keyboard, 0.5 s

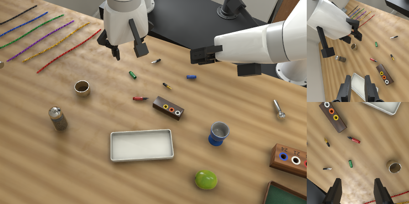R -51 578 542, 0 100 1, -90 0 -43, 53. L 129 492 441, -74 60 30, 67 61 44, 22. Camera 759, 3 84 54, 100 -3 0

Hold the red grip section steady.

R> d12 f34 s21 e54 x10 L> a2 s2 i1
